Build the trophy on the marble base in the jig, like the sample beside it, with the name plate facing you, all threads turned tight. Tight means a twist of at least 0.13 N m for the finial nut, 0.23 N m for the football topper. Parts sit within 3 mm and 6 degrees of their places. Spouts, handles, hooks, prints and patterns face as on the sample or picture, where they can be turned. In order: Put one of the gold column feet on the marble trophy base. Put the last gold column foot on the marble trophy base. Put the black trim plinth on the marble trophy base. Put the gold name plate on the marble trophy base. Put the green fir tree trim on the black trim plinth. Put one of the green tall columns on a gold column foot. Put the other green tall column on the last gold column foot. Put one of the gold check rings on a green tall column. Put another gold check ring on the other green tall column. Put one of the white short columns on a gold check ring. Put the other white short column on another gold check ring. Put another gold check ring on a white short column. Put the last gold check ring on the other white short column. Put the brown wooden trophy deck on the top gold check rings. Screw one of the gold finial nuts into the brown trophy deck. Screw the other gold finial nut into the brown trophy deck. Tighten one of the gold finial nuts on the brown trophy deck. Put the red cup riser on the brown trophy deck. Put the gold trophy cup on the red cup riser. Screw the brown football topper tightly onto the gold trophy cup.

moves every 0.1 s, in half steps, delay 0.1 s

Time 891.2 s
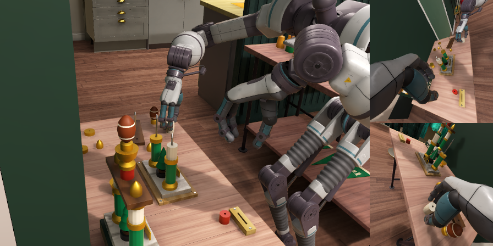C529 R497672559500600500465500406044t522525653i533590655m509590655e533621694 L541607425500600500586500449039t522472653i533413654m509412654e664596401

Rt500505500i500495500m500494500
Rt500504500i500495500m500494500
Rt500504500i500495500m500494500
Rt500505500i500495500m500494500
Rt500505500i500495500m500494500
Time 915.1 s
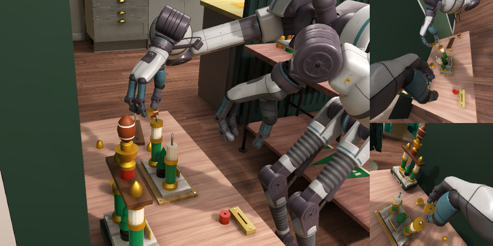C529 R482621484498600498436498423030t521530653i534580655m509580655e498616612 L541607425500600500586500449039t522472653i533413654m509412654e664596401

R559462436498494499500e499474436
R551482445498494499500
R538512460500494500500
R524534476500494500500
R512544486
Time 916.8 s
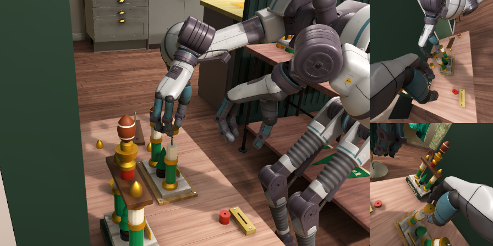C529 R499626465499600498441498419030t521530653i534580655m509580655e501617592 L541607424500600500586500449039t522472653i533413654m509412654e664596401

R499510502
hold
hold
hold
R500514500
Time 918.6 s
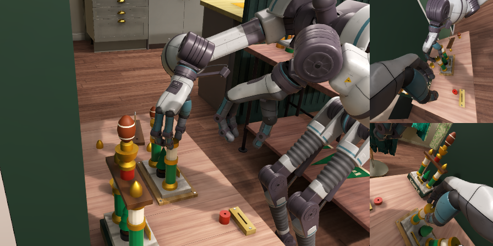C529 R499635465499600498441498419032t521528654i534581655m509581655e503622594 L541607425500600500586500449039t522472653i533413654m509412654e664596401

Rt500500499i500501500m500501500
Ri500502500m500502500
R500498500t500496500i500506500m500506500
R500494500t500492500i500510500m500511500
R500476500500502500500t500491500i500512500m500512500
R500456500500506500500t500491500i500511500m500511500
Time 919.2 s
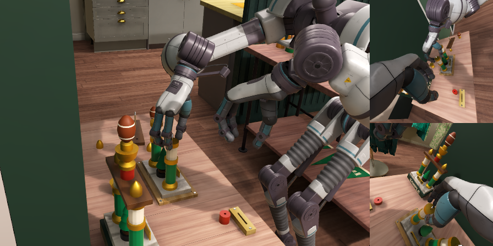C529 R499635465499600498441498419043t521524653i534587655m509588655e503622594 L541607425500600500586500449039t522472653i533413654m509412654e664596401

R498440506500510500500t500493500i499509500m500508500
R495442518500512500500t500497500
R483464542500514500500e488482528
R471492565500514500500e488496555
R462514588501516498500e493512580
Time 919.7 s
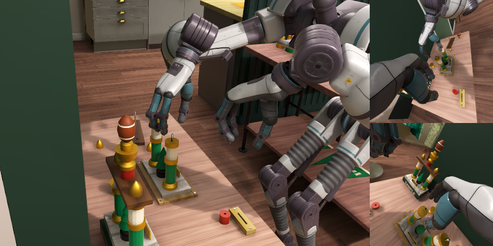C529 R498623468498600498435497424064t521515653i533600655m509600655e500617594 L541607424500600500586500449039t522472653i533413654m509412654e664596401

R459524601501518498500e497520591
R457524604501518498500e501518596
R459526603501518498500e503516597
R457524604502518501500e507512598
R457526604503518500500e511510596
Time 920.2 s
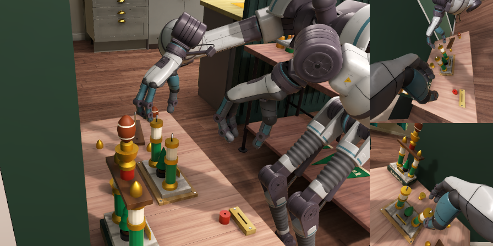C529 R488628493499600498424498435064t521516653i533600655m509600655e500620617 L541607425500600500586500449039t522472653i533413654m509412654e665596401

R457524604501518498500e514506595
R458526602501518498500e517506595
R458526602503518500500e521504595
R457524604503518500500e524498595
R458524602501518498500
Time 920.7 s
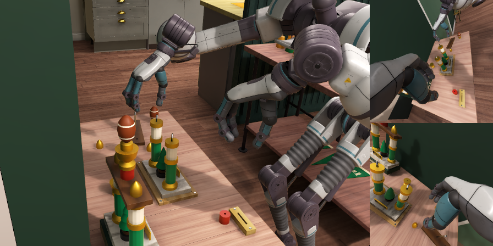C529 R477635520499600499415499448064t521516653i533600655m509600655e504623642 L541607425500600500586500449039t522472653i533413654m509412654e665596401

R459528601501518498500
R463536591500518500500
R468548577502518501500
R476562559503518500500e528508551
R482574543501518498500e526514536
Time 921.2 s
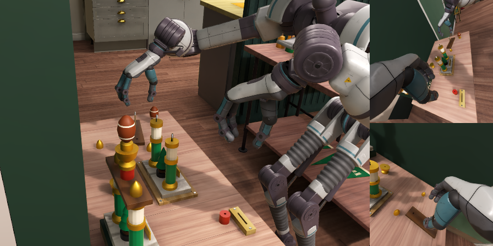C529 R467643544499600499407499462064t521516653i533600655m509600655e512623664 L541607425500600500586500449039t522472653i533413654m509412654e664596401

R489586526500518500500e524526522
R494588513500516500500e520532507
R498574503502512501500
R498552499500508500500
R501528498500504500500
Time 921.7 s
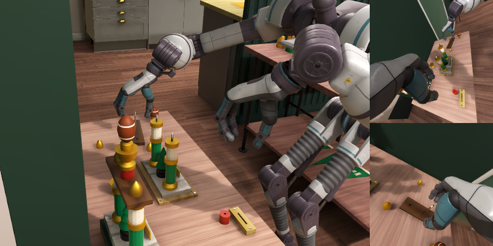C529 R464663551500600500403500476064t521516653i533600655m509600655e518629668 L541607425500600500586500449039t522472653i533413654m509412654e664596401

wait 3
R500500500
hold
hold
R503516500499500504500
R504532498498500506500
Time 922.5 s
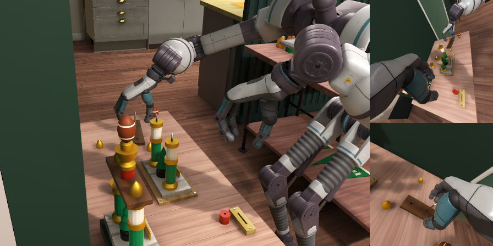C529 R464667551500600500403500478064t521516653i533600655m509600655e518631668 L541607425500600500586500449039t522472653i533413654m509412654e664596401

R504544498
R501542498500500503500
R500534500
R500526500
R500514500
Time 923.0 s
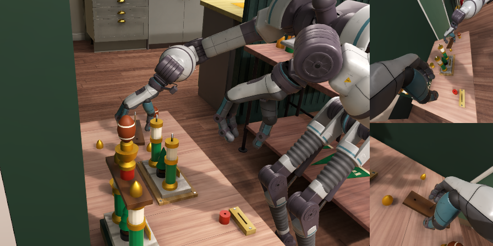C529 R465676551497600500403497478064t521516653i533600655m509600655e521635669 L541607425500600500586500449039t522472653i533413654m509412654e664596401

hold
hold
hold
Rt501505501i500497500m500496500
Rt501506501i500495500m500495500
Rt501506500m500495500
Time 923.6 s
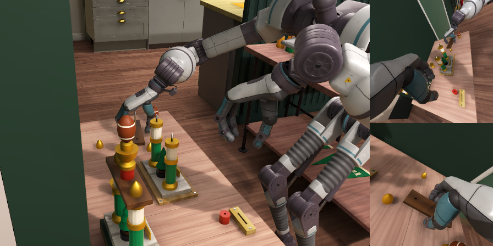C529 R465677551497600500403497478062t521516653i533599655m509598655e522635669 L541607425500600500586500449039t522472653i533413654m509412654e664596401

Ri500495500m500499500
R497506500499502502500i500494500
Rt500505500i500494500
R500504500i500501500
Rt500505500
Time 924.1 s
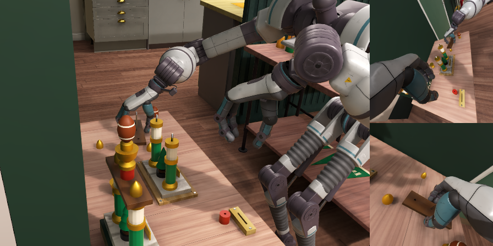C529 R465677551497600499402497478054t521519653i533591655m509596655e522635669 L541607425500600500586500449039t522472653i533413654m509412654e664596401

Rt501506500
Rt501506500
hold
Rt501501500
Rt501508499i500495499m500496499
Rt501516497i500491499m500492498
Rt502523495i499489498m499489497
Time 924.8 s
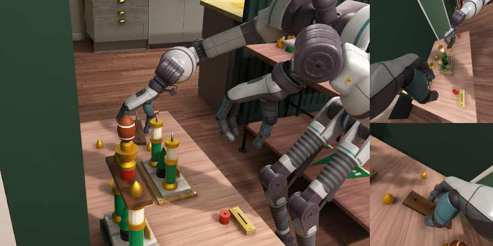C529 R465677551497600499402497478052t521522654i533593655m509595655e522635669 L541607425500600500586500449039t522472653i533413654m509412654e664596401

hold
R497492500t502522496i499489498m500491498e495490504
R497468500499498502500t502521496m500491498
R497438500i499488498
R502412501500496500500
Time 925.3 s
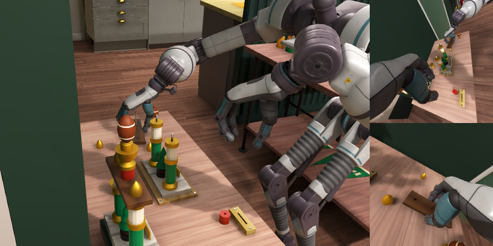C529 R464675551497600499402497478046t521525653i534592655m509592654e521634669 L541607425500600500586500449039t522472653i533413654m509412654e664596401

R503394500502494501500e476460496
R501386498502494501500e471454492
R502388494500494500500e472458488
R505398489e471466479
R511408474501496498500e468472465
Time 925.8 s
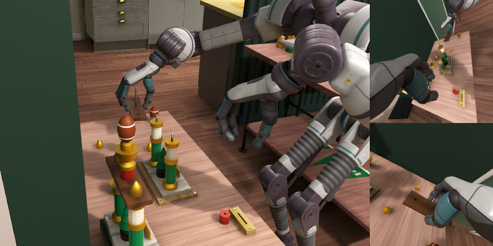C529 R465649550496600499404496474046t521525653i533592655m509592654e515625668 L541607425500600500586500449039t522472653i533413654m509412654e664596401

R517420458501494498500
R524434441500494500500
R533450425500494500500
R536460413500494500500
R539466403500494500500e466494398
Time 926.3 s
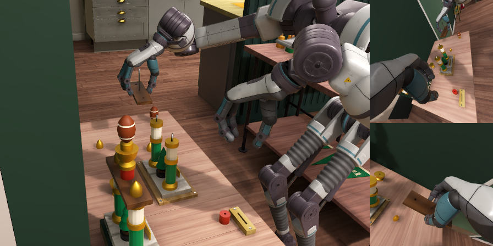C529 R470630538497600499405496469046t521525653i533592655m509592654e507620654 L541607425500600500586500449039t522472653i533413654m509412654e664596401

R541470399500494500500e469490395
R541470399e472488393
R543470401500496500500e479486390
R541470399500494500500
R541470399500494500500
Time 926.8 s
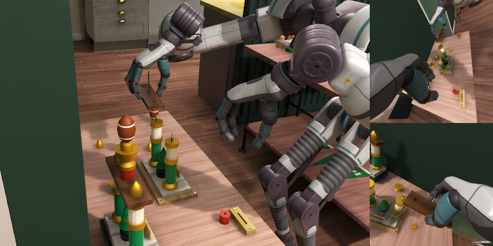C529 R480623513497600499406497465046t521525653i533592655m509592654e500618627 L541607425500600500586499449039t522472653i533413654m509412654e664596401

R543472401500494500500e487464403
R542470402499494502500e485444416
R539470410499494502500e486430426
R531476424e490438437
R523482443e496458453
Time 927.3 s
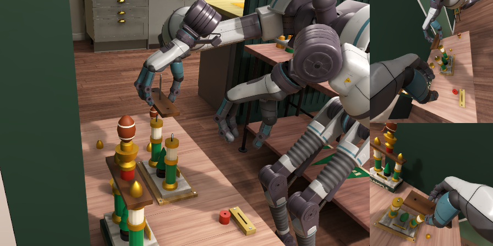C529 R491615488496600499408496460046t521525653i533592655m509592654e496608603 L541607425500600500586500449039t522472653i533413654m509412654e664596401

R514488466498498499500
R508494486
hold
hold
hold
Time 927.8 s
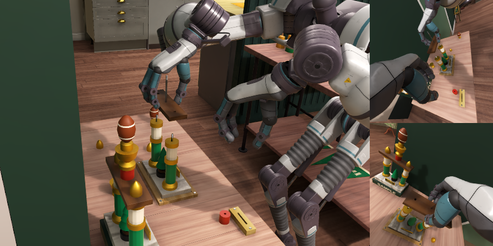C529 R494613479497600499409497459046t521525653i533592655m509592654e496602596 L541607425500600500586500449039t522472653i533413654m509412654e664596401

hold
R500516497
R498536496
R498548496500502500500
R497544498
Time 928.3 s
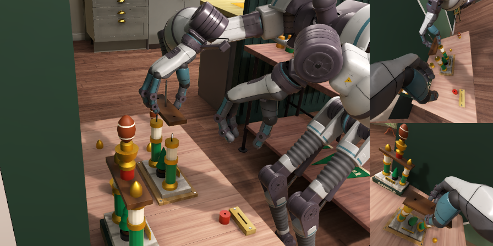C529 R494618479497600499409497459046t521525653i533592655m509592654e496604596 L541607425500600500586500449039t522472653i533413654m509412654e665596401

R500538497
R500532497e501512506
R498524499
R500520500
hold
